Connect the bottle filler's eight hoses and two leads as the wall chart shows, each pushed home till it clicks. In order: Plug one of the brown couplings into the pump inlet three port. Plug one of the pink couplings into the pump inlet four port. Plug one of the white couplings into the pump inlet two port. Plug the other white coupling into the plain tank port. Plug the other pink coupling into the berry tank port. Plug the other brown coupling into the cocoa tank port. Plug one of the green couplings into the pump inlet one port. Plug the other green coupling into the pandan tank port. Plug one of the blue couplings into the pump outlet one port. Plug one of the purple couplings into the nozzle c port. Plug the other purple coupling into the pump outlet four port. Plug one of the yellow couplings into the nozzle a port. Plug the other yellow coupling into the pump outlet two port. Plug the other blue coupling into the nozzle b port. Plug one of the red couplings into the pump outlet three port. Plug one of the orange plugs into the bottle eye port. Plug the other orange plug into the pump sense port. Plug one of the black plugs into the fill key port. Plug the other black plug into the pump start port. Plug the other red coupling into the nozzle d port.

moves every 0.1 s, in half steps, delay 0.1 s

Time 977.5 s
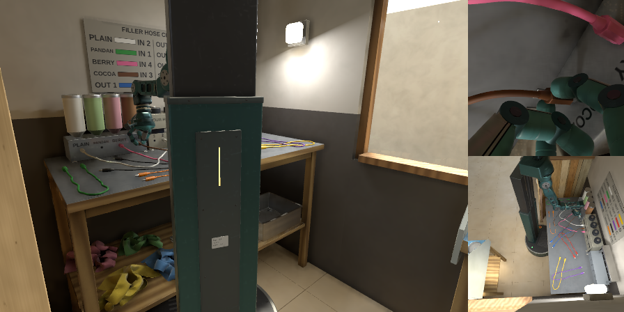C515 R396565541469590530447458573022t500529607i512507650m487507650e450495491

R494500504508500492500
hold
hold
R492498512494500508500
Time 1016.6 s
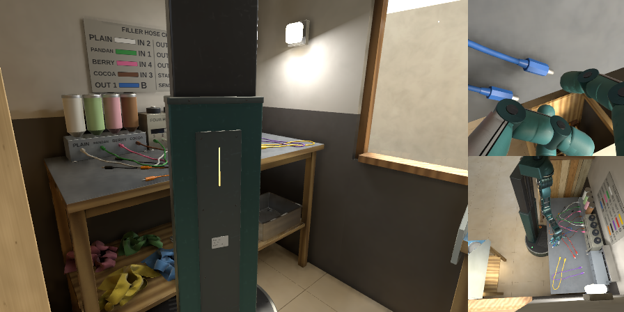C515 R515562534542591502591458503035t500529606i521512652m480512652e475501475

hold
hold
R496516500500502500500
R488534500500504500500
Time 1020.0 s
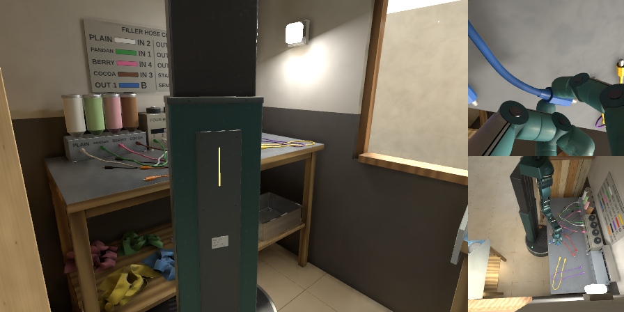C515 R510560539527589537552455572022t500529606i513508650m488507649e473501473

R491494534500442500500
R478490555500458500500
R465488571500476500500
R453484574504482498500
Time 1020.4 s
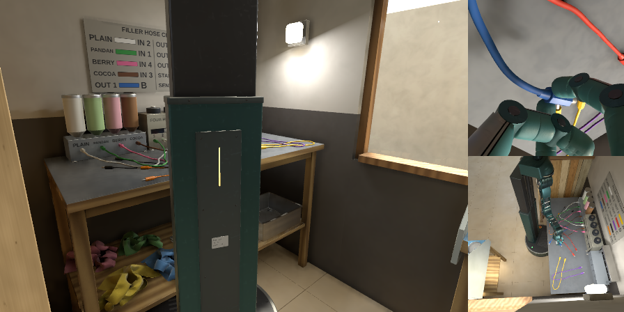C515 R507558547510589544520454587022t500529606i513508650m488507649e475500478

R441480568510480498500
R428476555518468499500
R416476545522454501500
R410484541516446503500
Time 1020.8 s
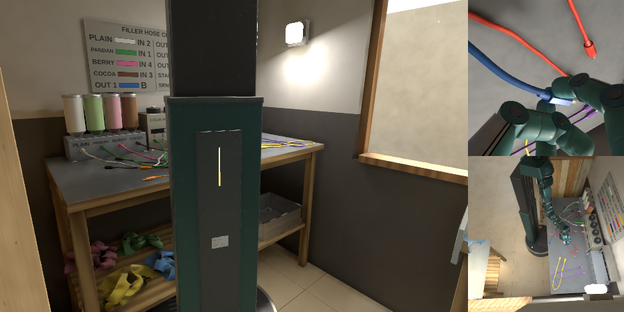C515 R494554562503586552504448585022t500529606i513508650m488507649e475500484

R408494543508444502500
R408504547500444500500
R408514549492446498500
R414526549486452493500
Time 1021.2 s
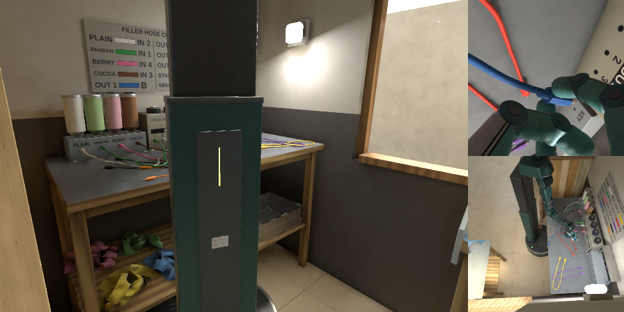C515 R474553571480582554470443576022t500529606i513508650m488507649e473499489

R422532545484458491500
R443532538486474491500
R465528531492490494500
R485518515496496496500
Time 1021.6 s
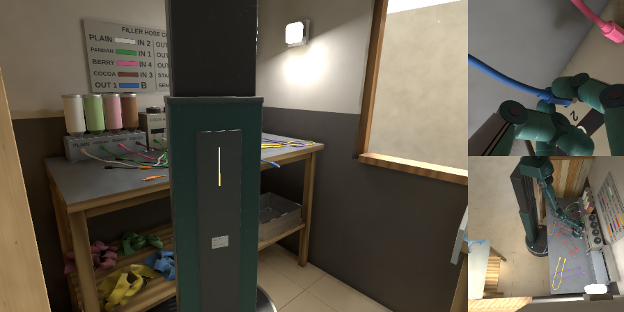C515 R457559581471588537445453569022t500529606i513508650m488507649e469492506

hold
R500498500
hold
hold
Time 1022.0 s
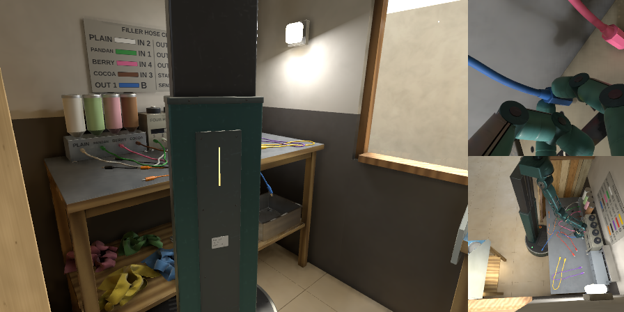C515 R455562583472589535443455569022t500529606i513508650m488507649e467490510

hold
hold
R498506504500498500500
R494512508498496500500
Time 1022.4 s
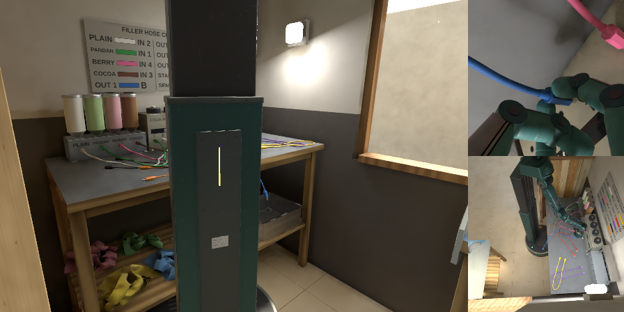C515 R455562583472589535443455569022t500529606i513508650m488507649e467490510

R492514510498496498500
R492514510498496498500
R494508508
R496502508
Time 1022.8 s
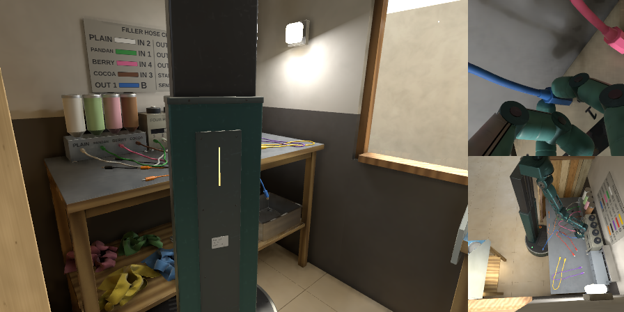C515 R453564585471590533441456568022t500529606i513508650m488507649e466488514

R496500506
R496500504
R496500506
R494498508
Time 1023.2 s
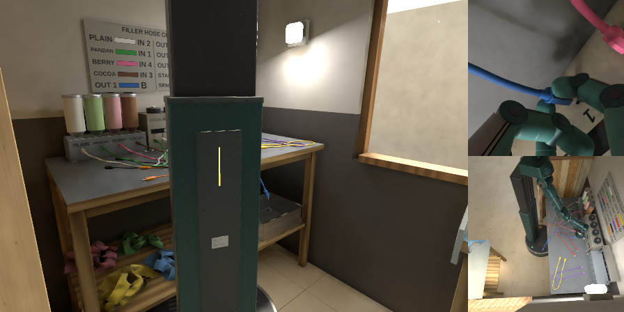C515 R452565586471590533441456568022t500529606i513508650m488507649e466487516

R496498506494498508500
R498500506490498512500
R498500506498500504500
R494500504508500492500
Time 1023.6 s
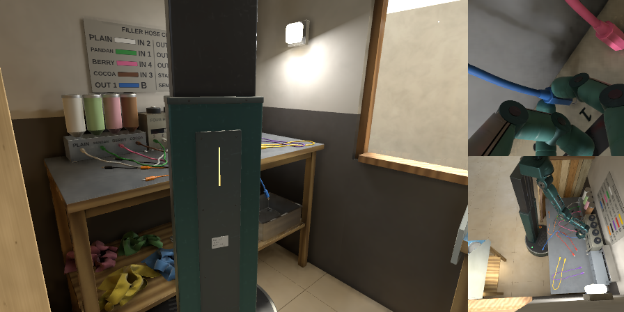C515 R451565587467590529442457569022t500529606i513507650m488507649e466484521

R494498504508500490500
hold
hold
R498500504
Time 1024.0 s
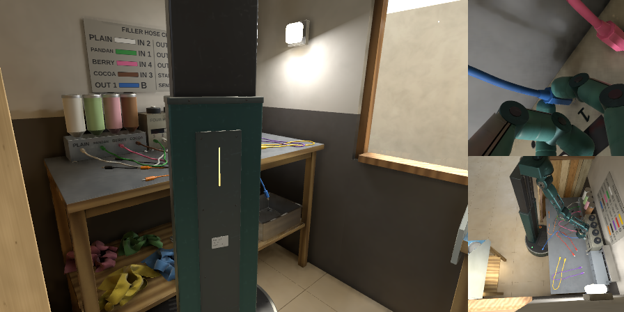C515 R451565587471590532440457567022t500529606i513507650m488507649e465485519

hold
hold
hold
R494500512494500508500
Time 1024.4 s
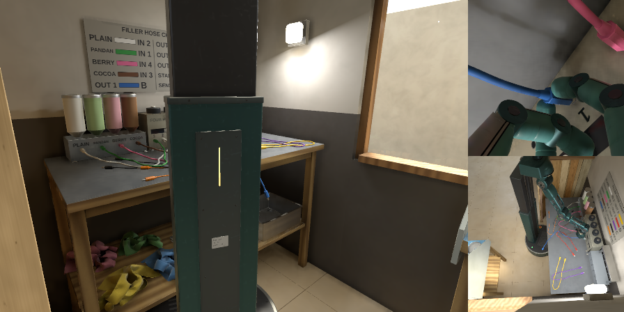C515 R451565587471590532440457567022t500529606i513507650m488507649e465485518

R489500520489500514500
R485498519498500504500
R483496519510500488500
R479496519519500481500
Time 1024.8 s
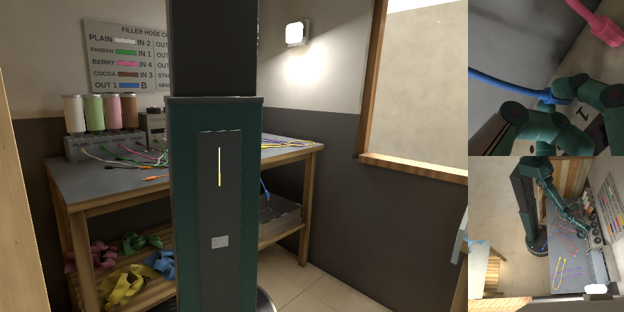C515 R450565589468590529441458569022t500529606i513507650m488507649e465481524

R477494521519500483500
R481496523506500496500
R483496525493500514500
R485496527487500522500
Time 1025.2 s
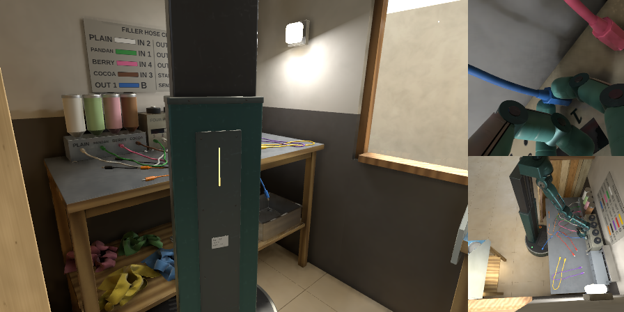C515 R449565589475591534439459567022t500529606i513507649m488507649e462483521

R483494527489500520500
R479494525504500502500
R479494523519500487500
hold
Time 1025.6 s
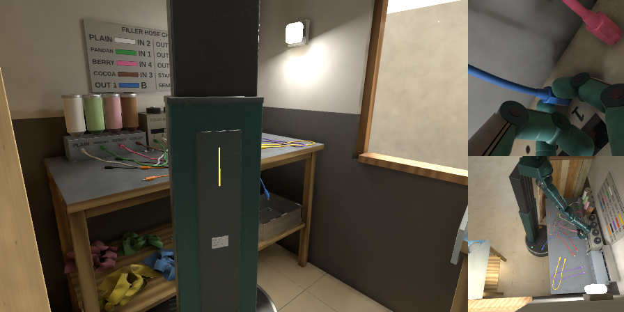C515 R449565590470591529441458569021t500529606i513508649m489506648e464478527

R481492523506498500500
R487494520502498504500
R492496512
R496498504
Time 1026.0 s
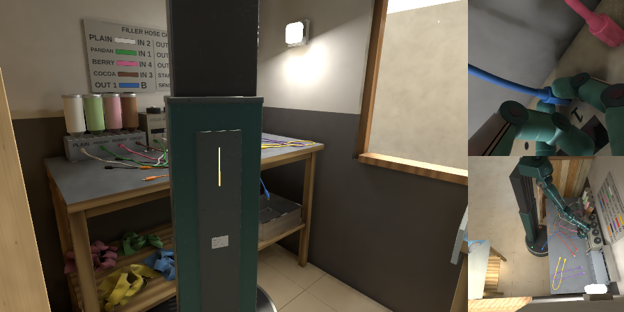C515 R449565590472591531440458568022t500529606i513508649m489507649e463481524

R500498500
R500500500
R500500500
hold
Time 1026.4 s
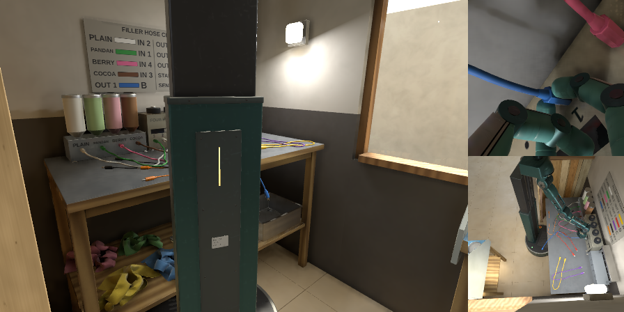C515 R449565589471590533440457567022t500529606i513508649m488507649e464483521

hold
Ri488493492m512493492
Ri512507499m489506498
Ri511506498
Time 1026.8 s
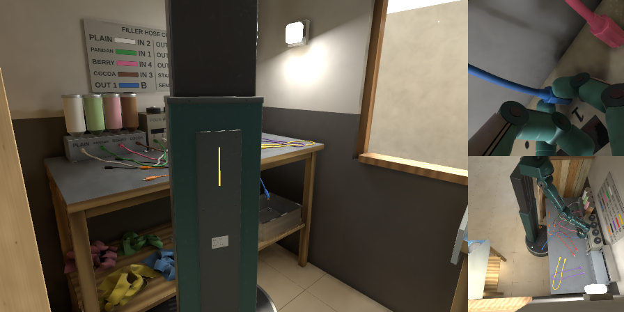C515 R450565589471590533440457567023t500529606i514508649m488507649e464483521

Ri511506497m489506497
Ri506503501m490506501
Ri500500504m498501504
Ri496498505m502499505
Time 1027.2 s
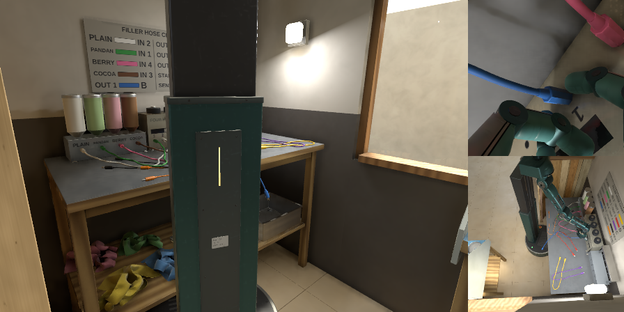C515 R450565589471590533440456567041t500529606i525514648m476514647e464483521

Rm504498504
Rm503498502
hold
hold
R511482486506504506500
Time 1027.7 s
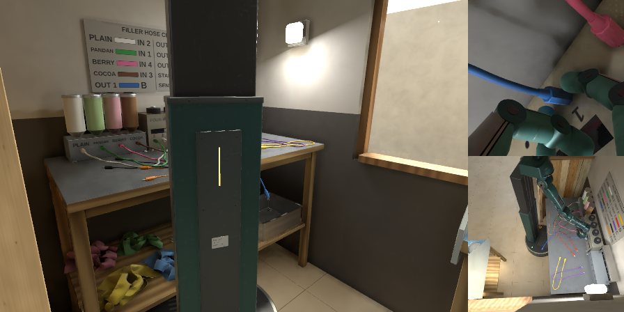C515 R450565589471590533440456567035t500529606i521512652m479512652e464483521

R523464471514512513500
R540460445516530513500
R555464428512550508500
R561472414510566506500
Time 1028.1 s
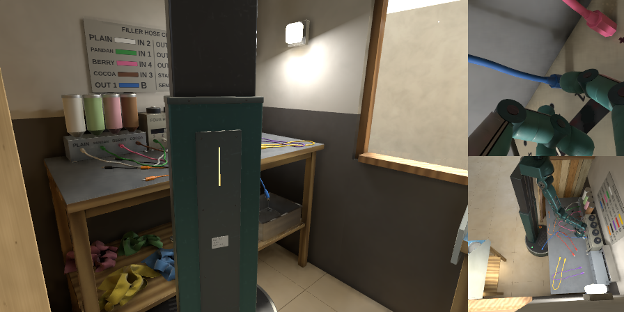C515 R454559584470585543451448570035t500529606i521512652m479512652e468493506

R563478410508574504500
R565484410506576502500
R565488412504578500500
R567492414502580500500
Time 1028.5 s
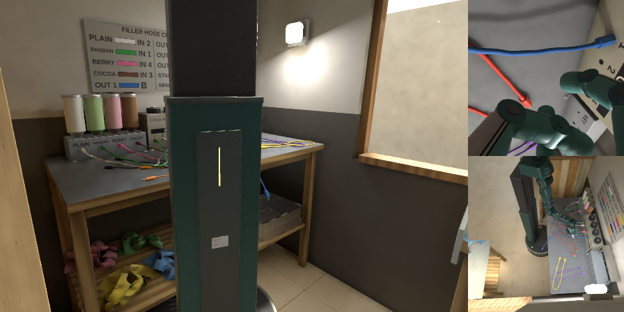C515 R469553566494582558493442581035t500529606i521512652m479512652e471500481

R567494416502578500500
R569500419500578500500
R569504421498578500500
R569508423496578502500
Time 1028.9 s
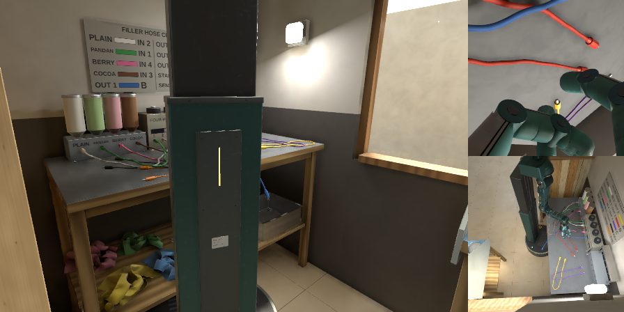C515 R485552547528581552539441571035t500529606i521512652m479512652e471501464

R569512425496576504500
R571518427494576508500
R573524427494576512500
R573528429495574514500
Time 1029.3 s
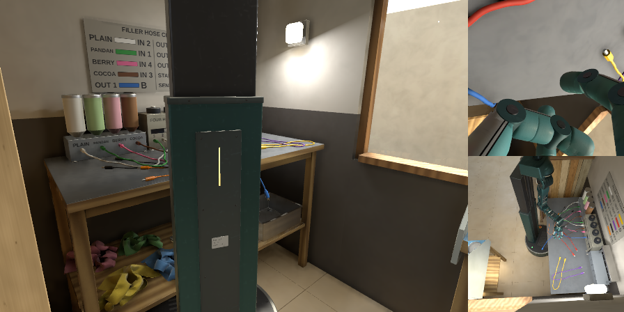C515 R500555529548584526574445539035t500529606i521512652m479512652e468500458

R571532431495572514500
R558528444497558514500
R544520460500542510500
R525510477500522504500
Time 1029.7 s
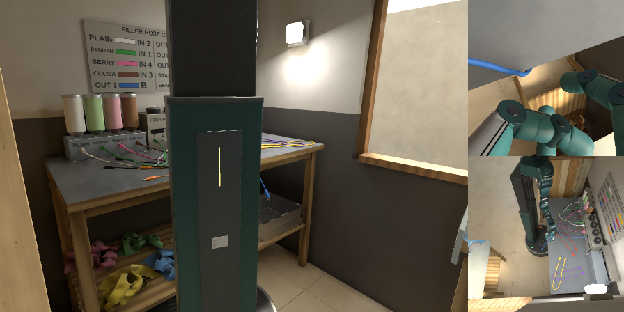C515 R515561514544590499590456497035t500529606i521512652m479512652e465500462

R508504492500508502500
R500500500
hold
hold
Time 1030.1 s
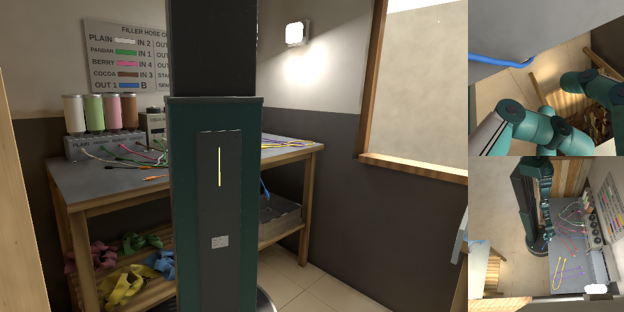C515 R518563511541591495590458487035t500529606i521512652m479512652e466500463

hold
R482510505500508506500
R462522509502516512500
R458530510502518512500
R464534507502516510500
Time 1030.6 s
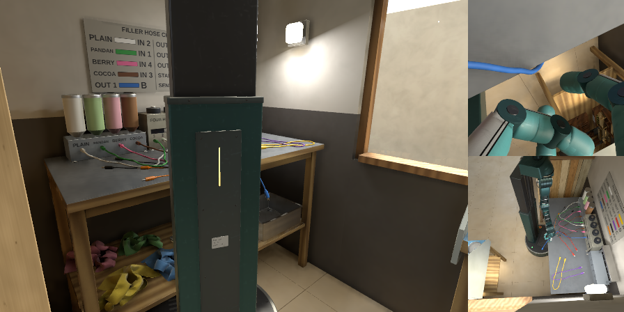C515 R514565512537592493591462482035t500529606i521512652m479512652e466500463

R478534505504508508500
R492530502502502504500
R500518500
hold
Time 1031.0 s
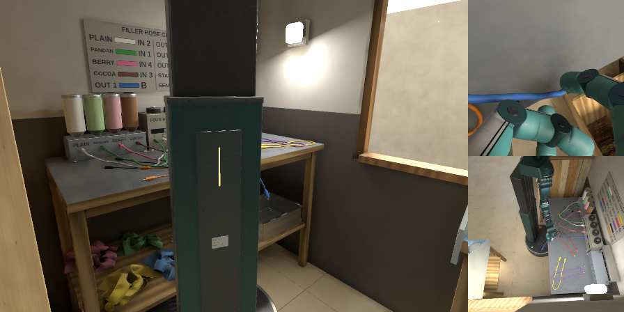C515 R509572513532594491591467475035t500529606i521512652m479512652e466500463

hold
hold
Ri491495501m509495501
Ri479488490m521488491
Ri477487486m523487486
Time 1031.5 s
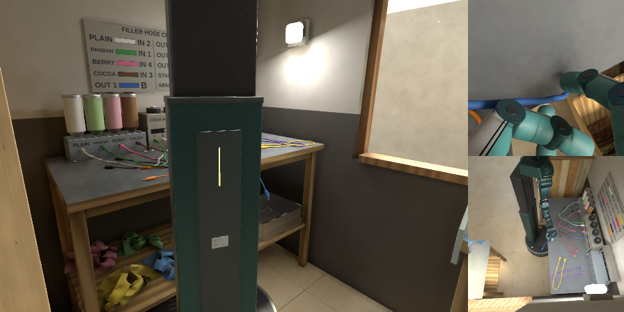C515 R509573513532594491591467475033t500529606i519511652m480511652e466500463

Ri479488485m521488485
Ri482490485m519489485
hold
Ri482490486
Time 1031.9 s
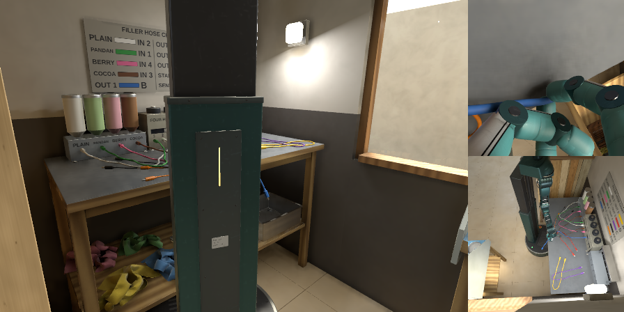C515 R509573513532594491591467475016t500529606i508505647m491505648e466500463

Ri482490487
hold
hold
R504478504498496488500
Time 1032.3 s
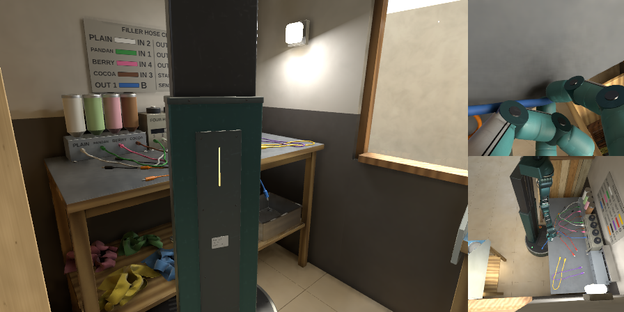C515 R509573513532594491591467475016t500529606i508505647m491505648e466500463

R508456510495492476500
R511444514493488470500
R515440517493484468500
R519438519493480468500
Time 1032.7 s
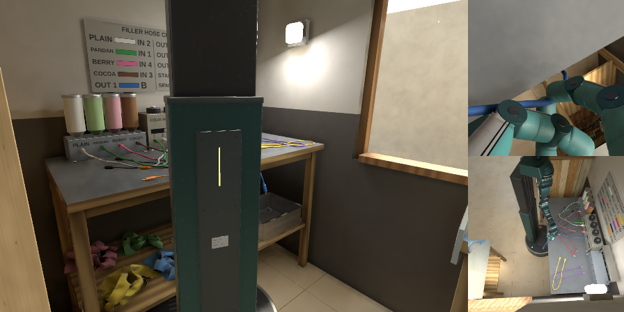C515 R511565515546588490586453481016t500529606i508505647m491505648e466500461

R523438523495478468500
R527436529497474470500
R529436531499472470500
R533440533501468472500
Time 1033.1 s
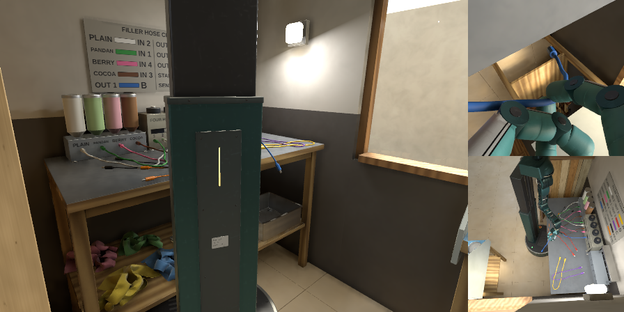C515 R516551520566575497575434497016t500529606i508505647m491505648e468500460

R537448537503462474500
R542458544503460480500
R544468550503458486500
R544482556502462494500
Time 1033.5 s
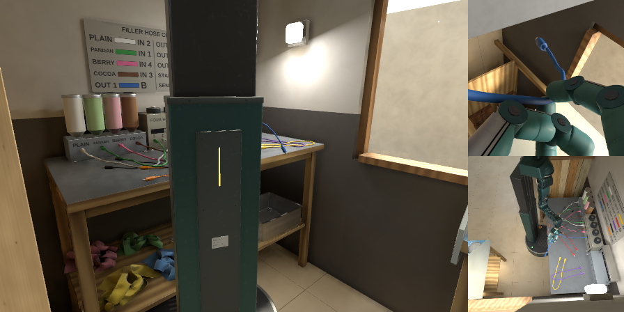C515 R524539529577561518560421514016t500529606i508505647m491505648e468500460

R542494560500470500500
R536502553498478504500
R526504543498482504500
R515502525
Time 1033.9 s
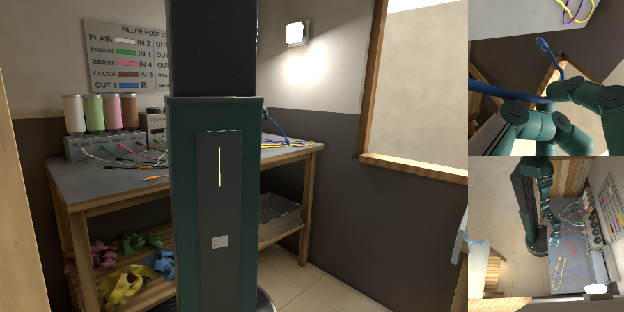C515 R533537542571560536554420527016t500529606i508505647m491505648e471501469

hold
R498498498500500500500
R498500498
hold
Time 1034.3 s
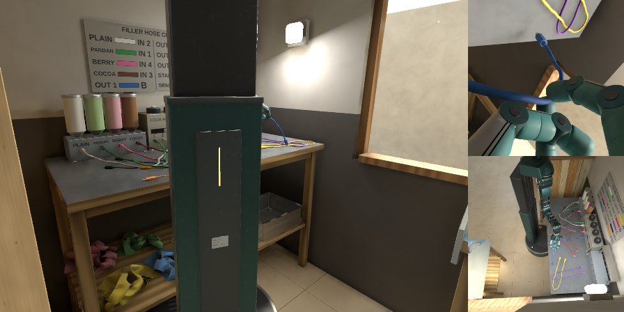C515 R535537545569561539553421530016t500529606i508505647m491505648e473501472

hold
hold
hold
hold
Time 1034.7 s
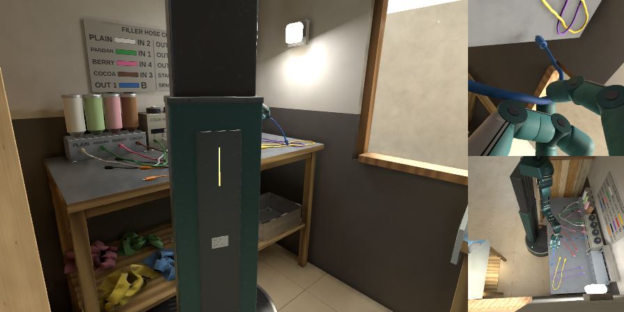C515 R535537545569561539553421530016t500529606i508505647m491505648e473501472

hold
hold
hold
R500504498
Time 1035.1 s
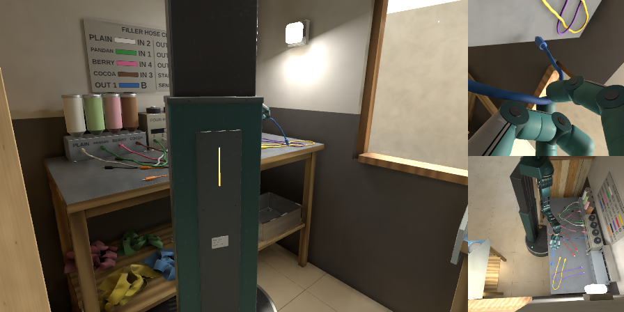C515 R535537545569561539553421530016t500529606i508505647m491505648e473501472

R494520496498496504500
R488538494496492506500
R484550491496492506500
R482554489496494508500
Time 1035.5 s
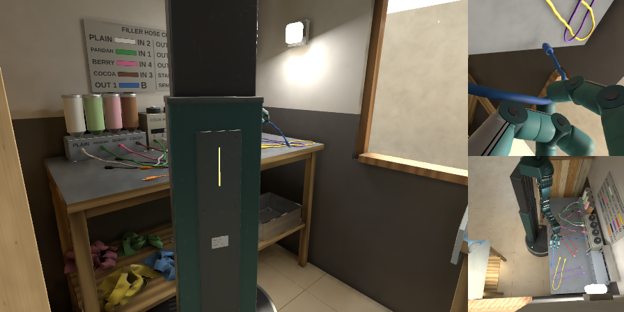C515 R533543544566564540554423534016t500529606i508505647m491505648e472501471

R480554487496494508500
R480550487496494508500
R480548487496496510500
R480546487494498510500
